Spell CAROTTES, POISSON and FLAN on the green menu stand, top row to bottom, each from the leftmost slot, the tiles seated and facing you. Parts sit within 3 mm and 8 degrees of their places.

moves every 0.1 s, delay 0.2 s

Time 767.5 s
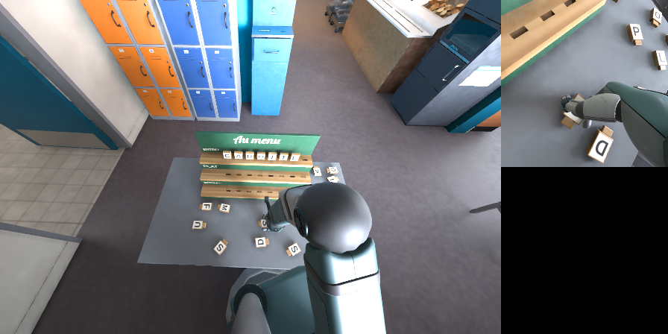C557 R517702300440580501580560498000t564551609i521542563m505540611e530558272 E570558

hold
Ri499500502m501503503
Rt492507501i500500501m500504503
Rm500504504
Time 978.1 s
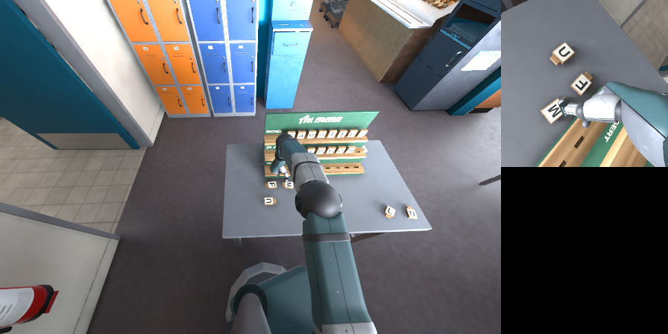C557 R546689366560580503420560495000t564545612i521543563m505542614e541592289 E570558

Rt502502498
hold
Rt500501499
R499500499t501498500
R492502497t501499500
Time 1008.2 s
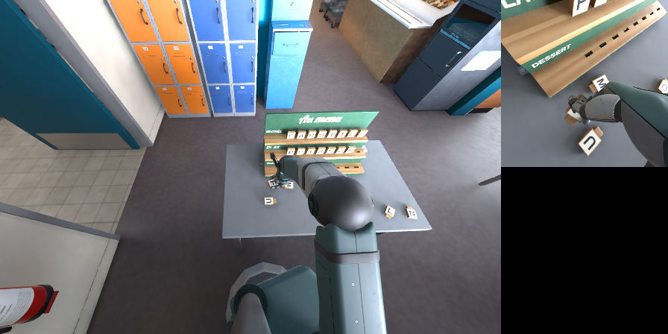C557 R530688350442581496577557530000t553561609i521542564m504551619e541566279 E570558

R524486510524479491500
R523488510524479488500
R522488509524480486500
R521489509523482484500
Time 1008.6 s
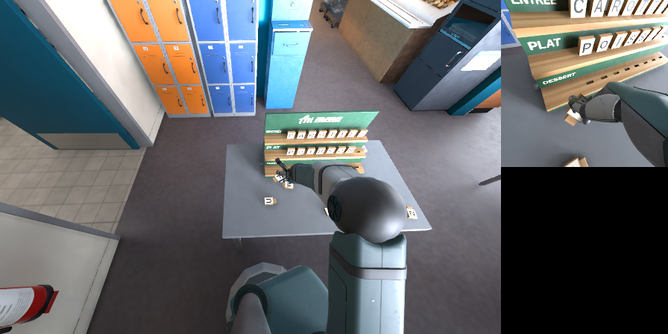C557 R541682355454588509565526572000t553561609i521542564m504551619e546559274 E570558

R521490508523483482500
R520492508523484480500
R519493507523486478500
R519496508522488477500
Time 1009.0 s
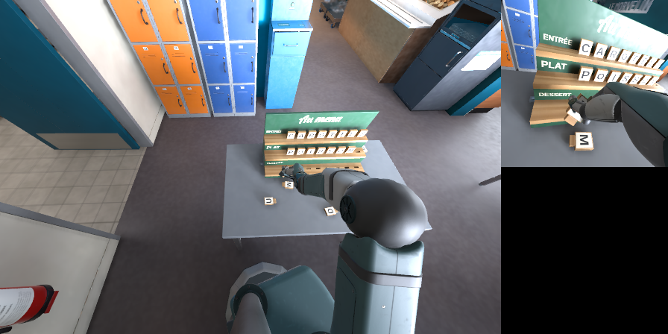C557 R549678359471592527549489587000t553561609i521542564m504551619e549559273 E570558

R517500510520490478500
R514504512518492479500
R510508513514495484500
R506511513509497490500
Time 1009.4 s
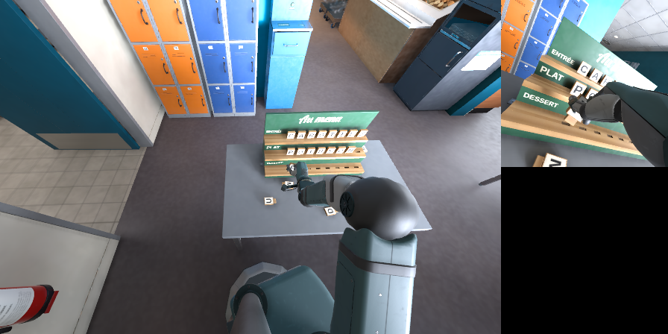C557 R557677364494586550526453584000t553561609i521542564m504551619e552565278 E570558

R502508509
hold
R500500500501500500500
hold
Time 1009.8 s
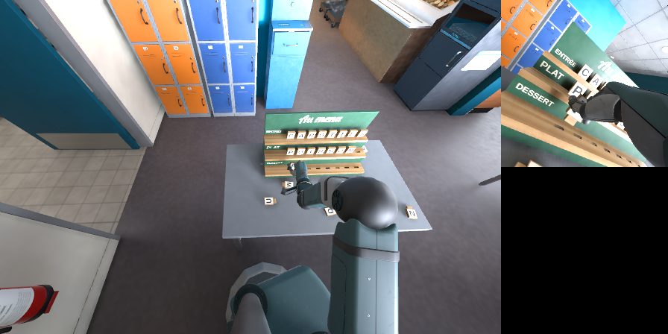C557 R559680368500582557519444581000t553561609i521542564m504551619e553571281 E570558

hold
hold
R498504503495500502500
R496507506489500504500
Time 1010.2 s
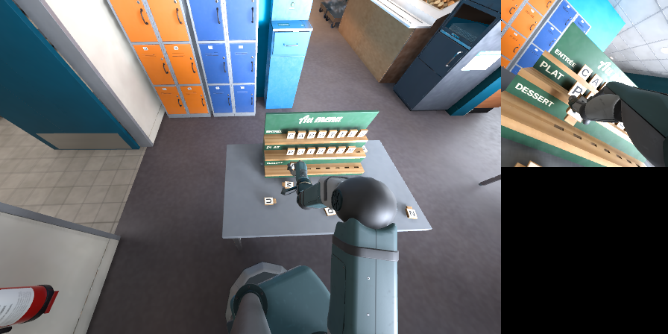C557 R559680368501582557519444580000t553561609i521542564m504551619e553572281 E570558

R496508509486500504500
R497507510486501504500
R500507510489501503500
R502507509493501502500
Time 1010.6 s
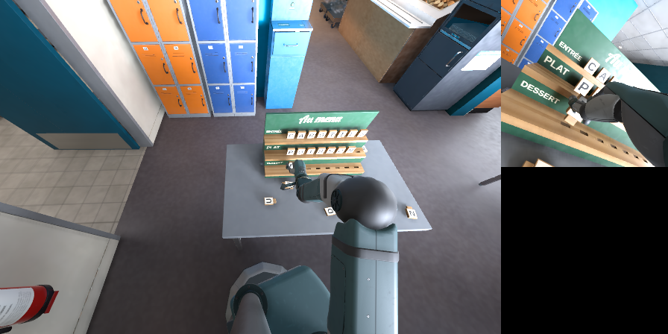C557 R557684371496591542522459589000t553561609i521542564m504551619e552571281 E570558

R503507507
R503506505
R503505504
R503504504
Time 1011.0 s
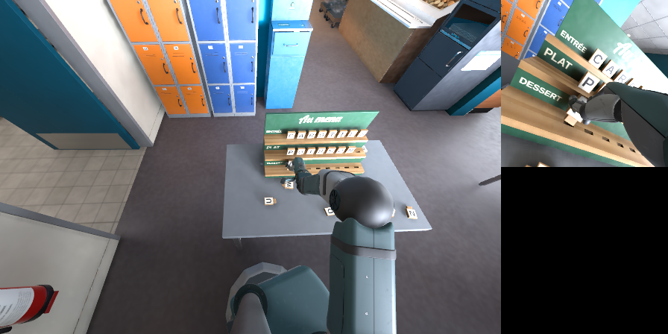C557 R558687374495593537523465591000t553561609i521542564m504551619e553573282 E570558

R503503504
R502502503500500500500
R501502502
R501501501501500500500
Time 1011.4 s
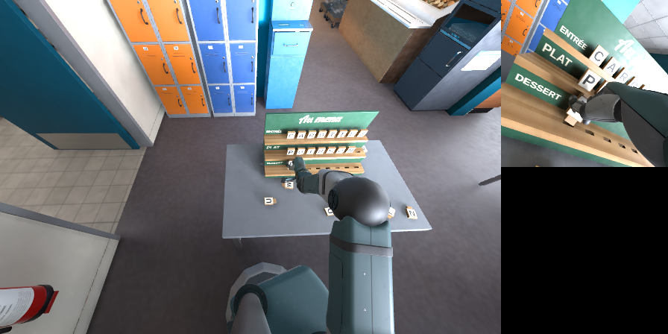C557 R559689375495593537523466591000t553561609i521542564m504551619e553575283 E570558

R501501500504500499500
R501502498508499498500
R500503496511499496500
R500504495513499496500
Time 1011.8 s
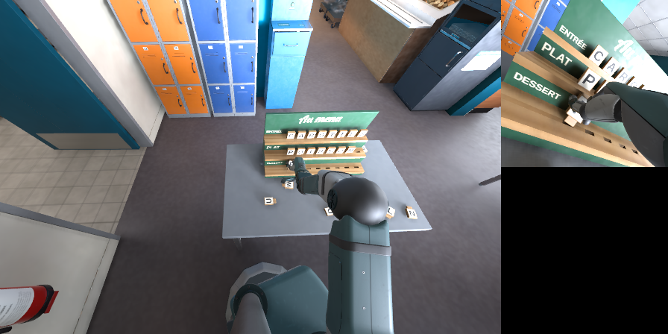C557 R559689376496591542522460589000t553561609i521542564m504550618e553577284 E570558

R500503497509499497500
hold
hold
R499502498505499498500
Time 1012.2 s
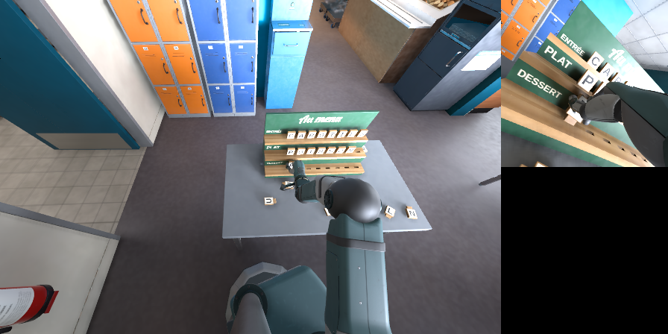C557 R559690375499585552519449584000t553562609i521542564m504550618e553580285 E570558

R499504496510498495500
R499505495511498494500
R499506496509498494500
R499505497506499496500
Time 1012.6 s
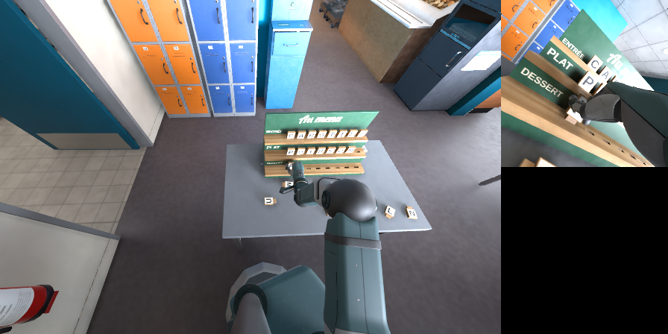C557 R559691374503579561515440578000t553562609i521542564m504550619e553584287 E570558

R500504498504499497500
R500503499
hold
hold
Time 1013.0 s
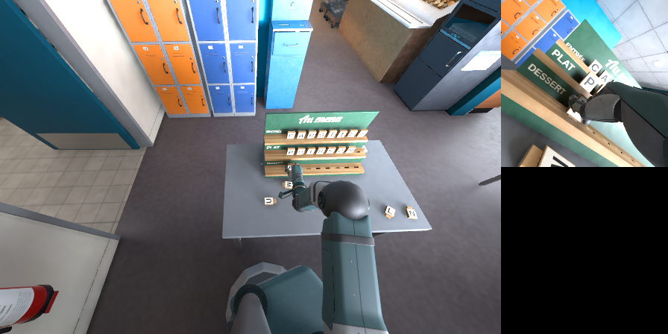C557 R559692373506575566511434574000t553562609i521542564m504551619e553588288 E570558

Rt506491503m501500501
Rt505490504m501499501
Rt503490505m501498500
Rt501489505m500498500
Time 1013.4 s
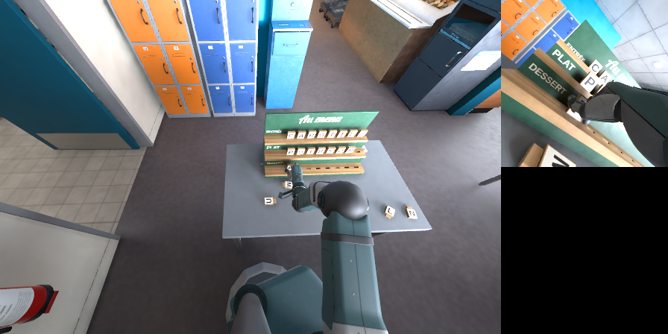C557 R559693373506575566511434574000t557555611i521542564m505551620e553588288 E570558

Rt501489504
Rt501491503m499500501
Rt501492502m499502502
Rt501495501m499504502
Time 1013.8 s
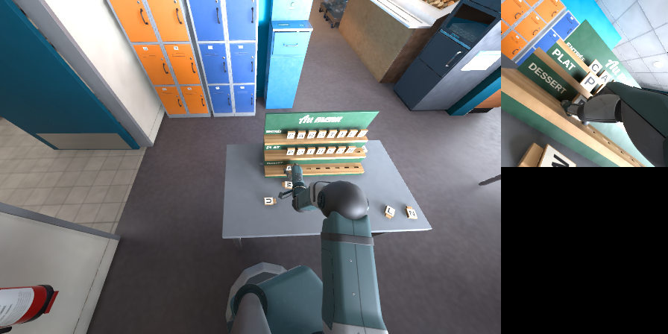C557 R559693373506575566511434574000t559543616i521542564m505549620e553588288 E570558

Rm500503502
Rt501496500
hold
Rt500496501m500499500
R501500498500500500500t500496501m500499499
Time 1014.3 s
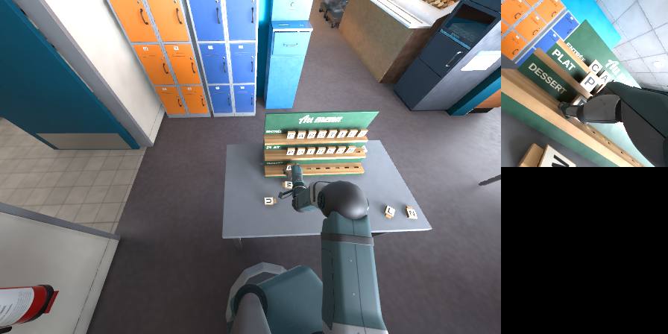C557 R559692373506575566511434574000t560540616i521542564m504552622e553588288 E570558

R504499488499501500500t499497500
R510497477497502499500t499496501
R520496466493504499500t498497500
R529496459490506499500t501499499
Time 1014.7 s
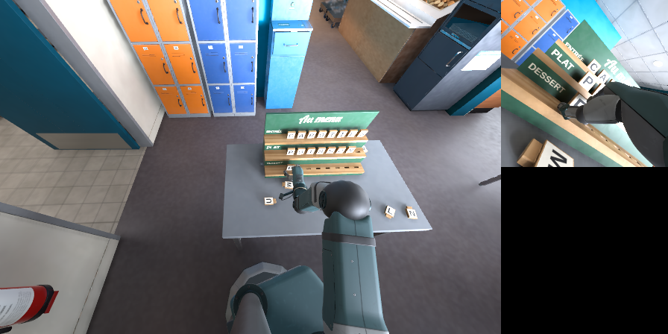C557 R562692366508577563512436576000t559537617i521542564m504551622e554586287 E570558

R536497456487507500500t505501497m500501501
R540497455485508500500t506501497
R542497456485509500500m500501502
R543497456484509501500m500500501
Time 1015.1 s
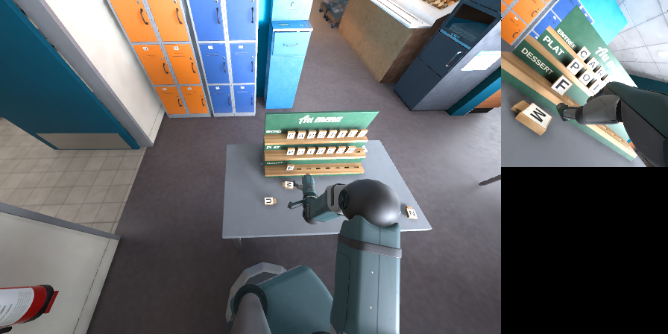C557 R574691350513586549519449584000t563537614i521542564m504552622e562574281 E570558

R544497456484510502500
R545497457484510503500
R546497457484510503500
R545497457484510504500
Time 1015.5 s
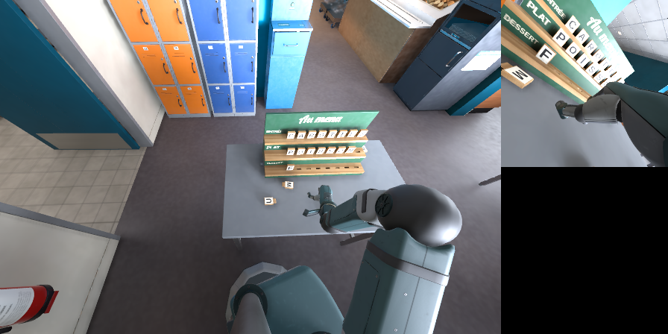C557 R591690332515595528532468589000t564537613i521542564m504552623e571563272 E570558

R546497457484510505500
R546496457484510505500
R547496457485511506500
R547497458486511507500
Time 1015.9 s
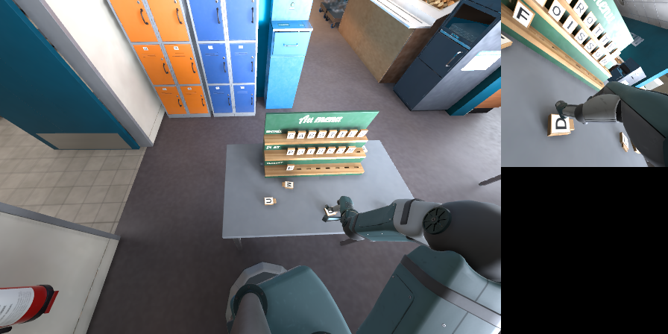C557 R609689313511599505546491588000t564537613i521542564m504552623e579556261 E570558

R548497458486511508500
R548496459486510509500
R548496459487510509500
R548497459488510509500
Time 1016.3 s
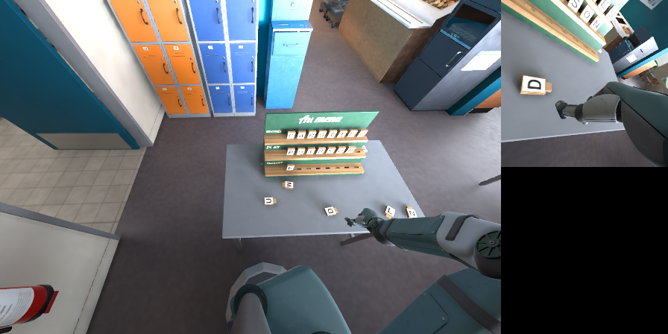C557 R626688296499599484559513580000t564537613i521542564m504552623e587553251 E570558

R547498459489510510500
R547498460490509511500
R547499461491509511500
R547499462492508511500
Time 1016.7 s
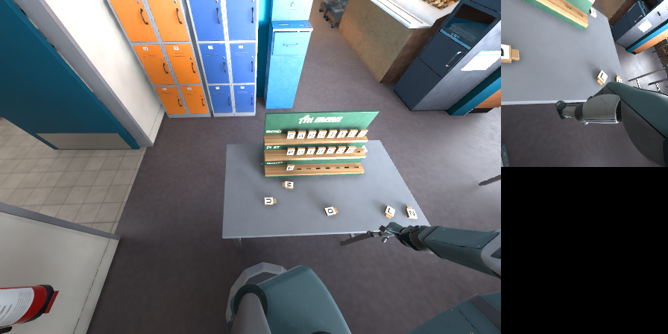C557 R644687280481594471565534568000t564537613i521542564m504552623e597555244 E570558

R545500462493507510500
R543501463494507510500
R540502467495507510500
R535503471496505509500
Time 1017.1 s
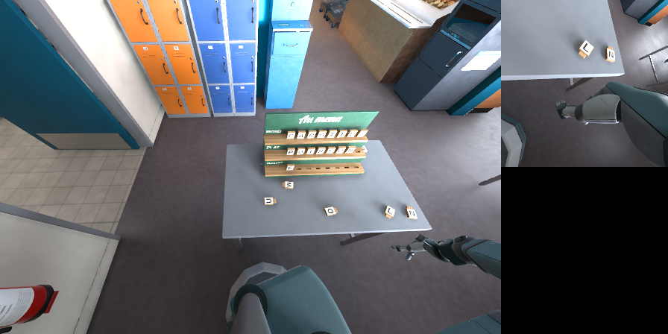C557 R662687264464586464566551556000t564537613i521542564m504552623e608564237 E570558

R526505478497504506500
R518506485498503504500
R509505492
hold
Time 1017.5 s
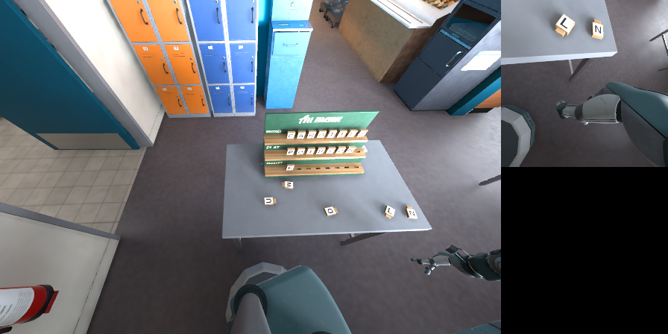C557 R673688254453580463563560549000t564537613i521542564m504552623e616574233 E570558

R500500500
hold
hold
hold
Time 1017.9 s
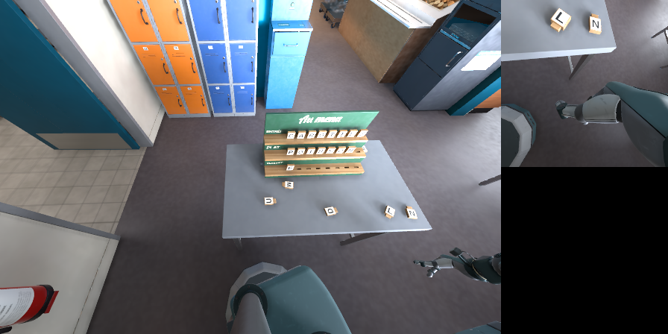C557 R674689254452580463563560549000t564537613i521542564m504552623e617575232 E570558

hold
R500500501500500500500
hold
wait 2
B502500505
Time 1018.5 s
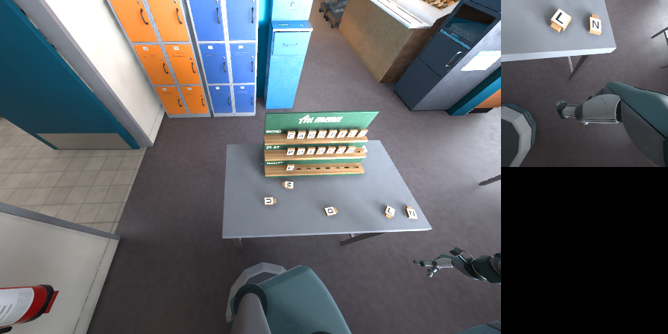C557 R674689254452580463563560549000t564537613i521542564m504552623e617575232 E570558

B509500518
R500500501 B518501536
B526501553
R501501502 B529502561
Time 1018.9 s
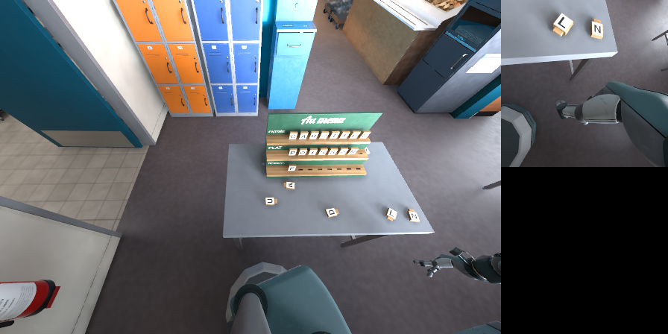C557 R674689254452580463563560549000t564537613i521542564m504552623e617575233 E570558

R500500501 B530502562
B527501555
B521501542
B512500525
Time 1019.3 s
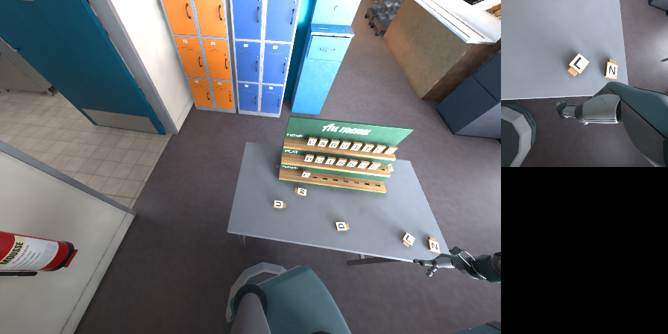C557 R673689254452580463563560549000t564537613i521542564m504552623e617575232 E570558

R499499498
hold
R500499498
R501500500
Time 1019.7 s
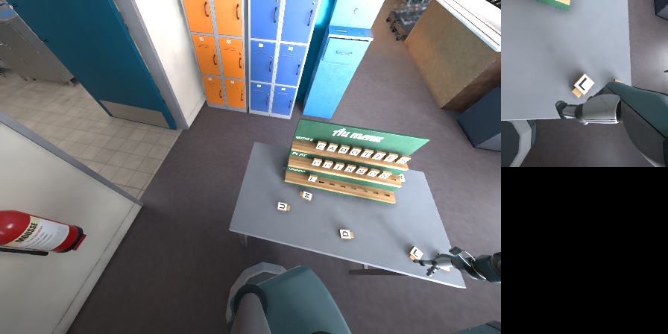C557 R674689254452580463563560549000t564537613i521542564m504552623e617575233 E570558

hold
hold
hold
hold
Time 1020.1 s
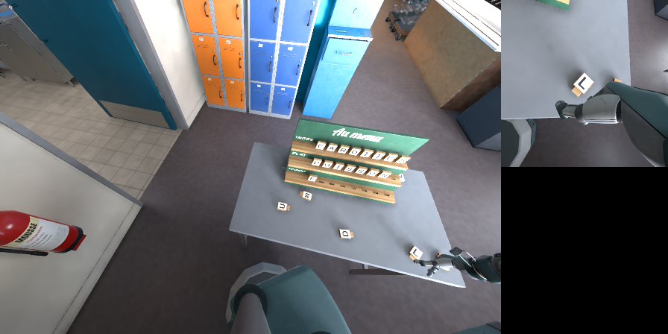C557 R674689254452580463563560549000t564537613i521542564m504552623e617575232 E570558

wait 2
Rt510492496m500492494
Rt508491497
Rt503508497m501494495
Rt497516498m501497496
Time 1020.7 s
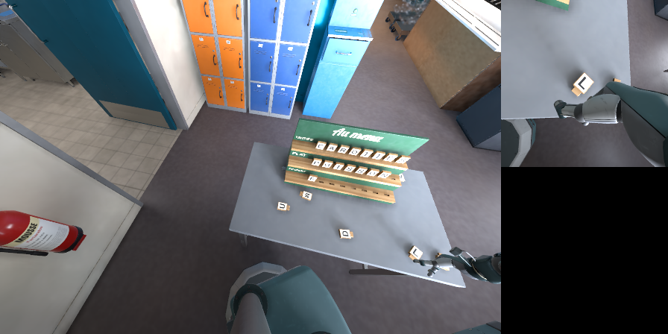C557 R674689254452580463563560549000t571532611i521542564m504546619e617575232 E570558

Rm500497496
Rm500498496
Rt499503500
Rt499502500
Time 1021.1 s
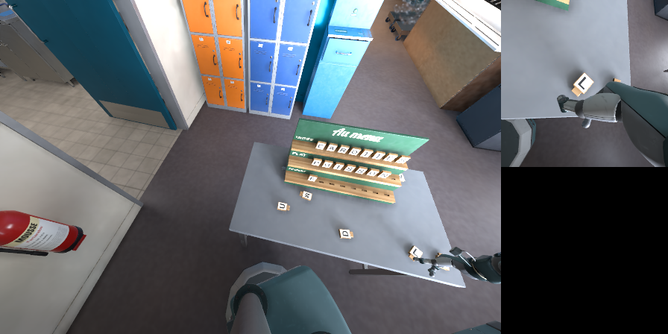C557 R674689254452580463563560549000t569547609i521542564m505542613e617575232 E570558

Rt499502500
hold
hold
R504501506t501498500
R509502512
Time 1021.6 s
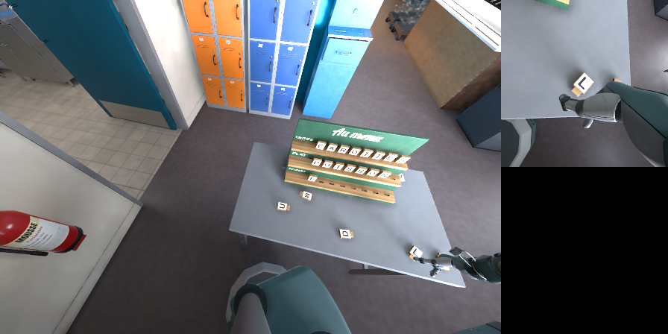C557 R674689254452580463563560549000t568549609i521542564m505542612e617575232 E570558

R512504517
R513505518
R513507519500501500500t500501500
R513509518t500501500
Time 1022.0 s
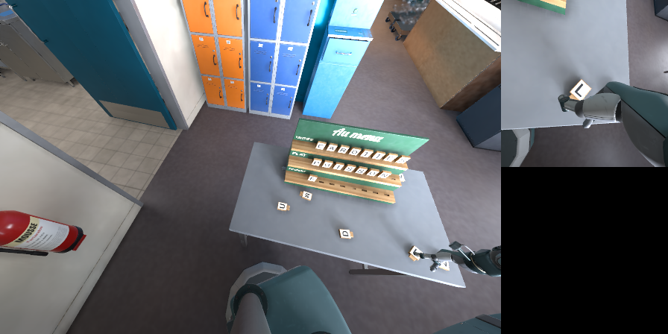C557 R678690260452580463563560549000t569547609i521542564m505542612e618582235 E570558

R511512515
R508515510
R504516505t500499500
R501516502
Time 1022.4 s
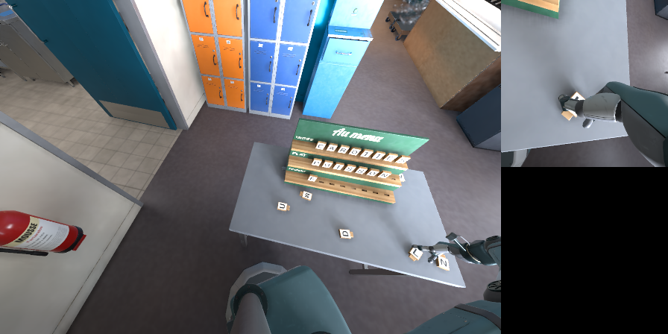C557 R683695266452580463563561548000t569548609i521542564m505542612e620593238 E570558

R500512501
R500509500t500501500
R499506501
R498505501
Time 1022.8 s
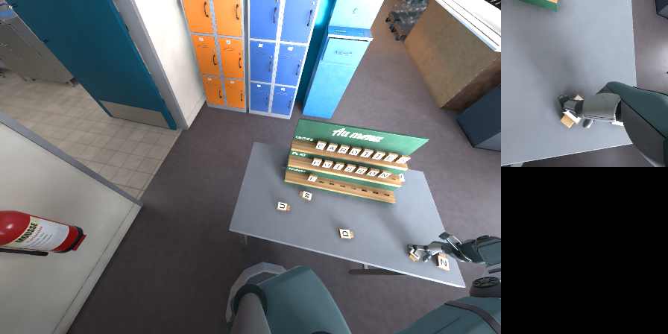C557 R683700267452580464564560548000t569547609i521542564m505542612e621597239 E570558

R498503502t500499500
R499502502
hold
R500502500t500501500
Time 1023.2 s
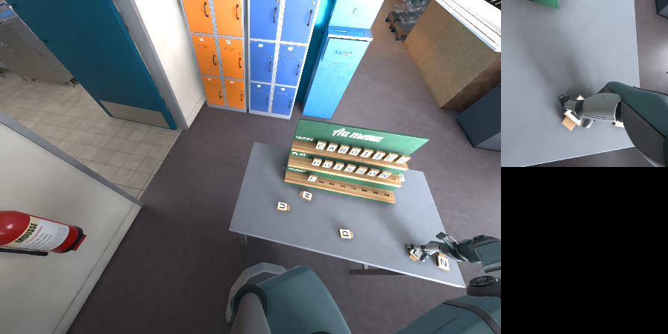C557 R682702268452580464564560548000t569547609i521542564m505542612e621598239 E570558

Rm500500499
hold
Rt500499500m500501501
Ri500500499m499502503
Rt491508502m499503503
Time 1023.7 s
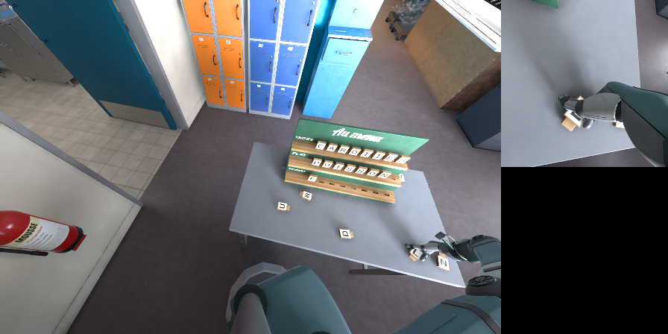C557 R683702268452580464564560548000t569547609i521542564m506540611e621598240 E570558

Rt491508502m499504503
Rt491508501m499504503
Rt492507500m499504503
Rt492505500
Rt492507500
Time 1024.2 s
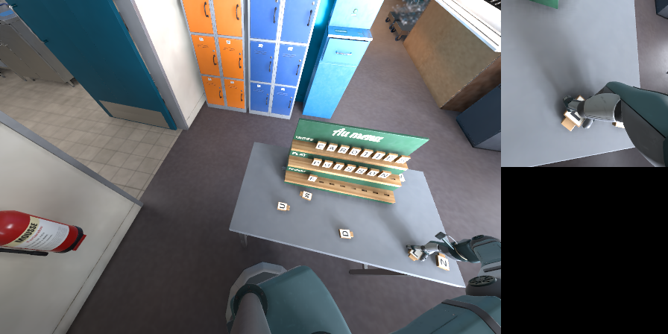C557 R683702268452580464564560548000t559555611i521542563m505541612e621598240 E570558

Rt492508499
R500503500t492508499m500501500
Rm500500499
Rt494506499m500498497
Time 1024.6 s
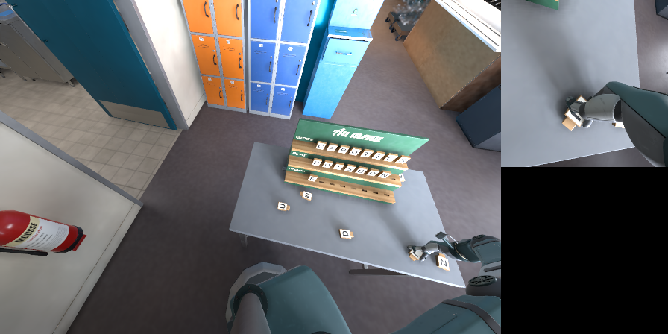C557 R683702268452580464564560548000t555557612i521542563m505543613e621598240 E570558

Ri500500501m501496497
hold
Rm500497498
Rm500499499
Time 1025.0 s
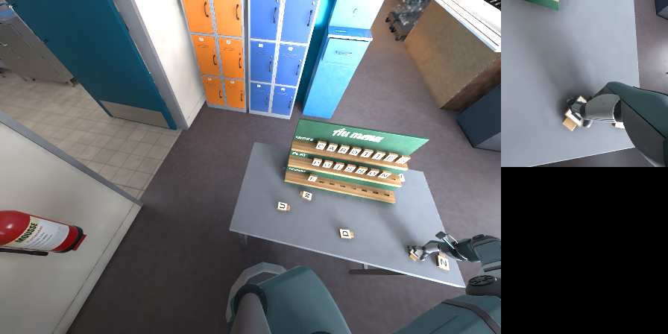C557 R683702268452580464564560548000t555557613i521542563m505542611e621598240 E570558

R500503499t496504499m500499500
R499501499
R499498499m500499500
R500493500t496503500
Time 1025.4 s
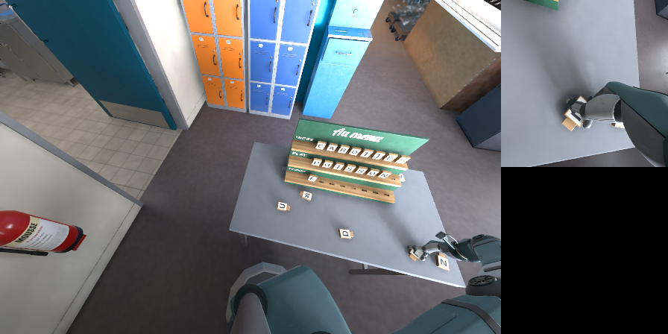C557 R683702268452580464564560548000t555557613i521542564m505541611e621598240 E570558

R500489500m500500499
R500486500
R500487500
R500492500t496502500m500499500
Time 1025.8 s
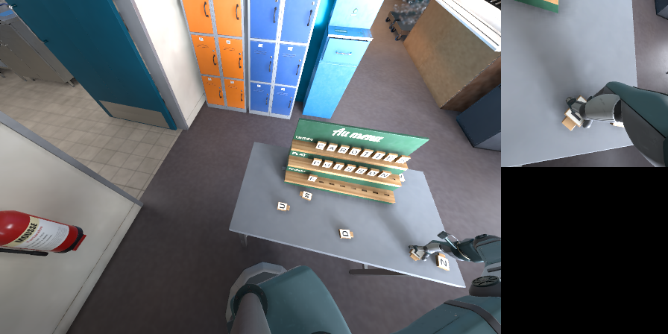C557 R682699268452580464564560548000t555557612i521542564m505542612e621595239 E570558

hold
hold
Rt494501501m500502502
Rt492506498m500505504
